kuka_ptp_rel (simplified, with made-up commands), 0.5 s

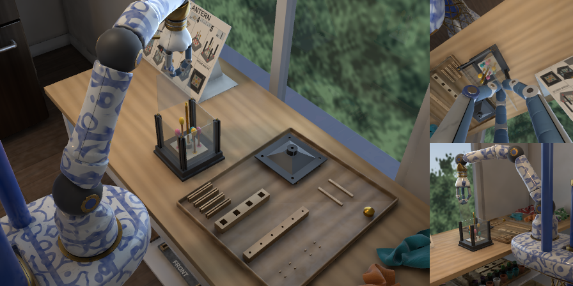R joints -6 26 30 77 -8 81 4, 488 234 299, -6 6 -100, 86 51 -2, 1, tips 0 -8 146, 9 5 147, -7 3 146. Torso joints 579. Base. Camera -152 -791 1135, 45 58 -68, 79 -61 0

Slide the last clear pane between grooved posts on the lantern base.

PTP_REL {A1 0.14, A2 0.38, A3 -0.12, A4 1.43, A5 -0.10, A6 -1.98, A7 -0.32}
GRIP(0.0)
SET_index({index_x 0.1, index_y -1.4, index_z -0.8})
